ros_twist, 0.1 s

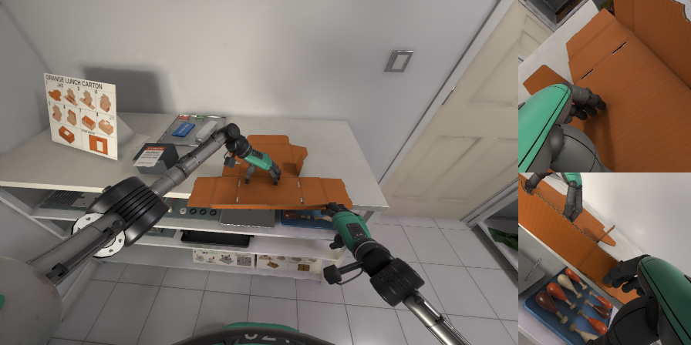R 377 -183 926, 42 7 -91, 89 16 42, 83, tips 15 0 126, 21 96 126, 4 100 126, -12 100 122, -27 98 106. L 564 23 916, 0 -1 -100, -2 100 -1, 90, tips 15 6 124, 21 -99 125, 4 -98 124, -12 -100 122, -28 -98 106. Base. Head 3 43. Camera 90 4 1427, 71 4 -70, 6 -100 0

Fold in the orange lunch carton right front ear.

right_twist: {linear: {x: 0.106, y: 0.026, z: 0.043}, angular: {x: -0.04, y: 0.16, z: 0.01}}
right_gripper: {position: 0.090}
right_thumb: {thumb_x: 0.000, thumb_y: 0.000, thumb_z: 0.000}
right_index: {index_x: 0.000, index_y: 0.000, index_z: 0.000}
right_middle: {middle_x: 0.000, middle_y: 0.000, middle_z: 0.000}
right_ring: {ring_x: 0.000, ring_y: 0.000, ring_z: 0.000}
right_little: {little_x: 0.000, little_y: 0.000, little_z: 0.000}
left_twist: {linear: {x: 0.000, y: 0.000, z: 0.000}, angular: {x: 0.00, y: 0.00, z: 0.00}}
left_gripper: {position: 0.089}
left_thumb: {thumb_x: 0.000, thumb_y: 0.000, thumb_z: 0.000}
left_index: {index_x: 0.000, index_y: 0.000, index_z: 0.000}
left_middle: {middle_x: 0.000, middle_y: 0.000, middle_z: 0.000}
left_ring: {ring_x: 0.000, ring_y: 0.000, ring_z: 0.000}
left_little: {little_x: 0.000, little_y: 0.000, little_z: 0.000}
cmd_vel: {linear: {x: 0.000, y: 0.000}, angular: {z: 0.00}}
head: {pan: 0.00, tilt: 0.00}
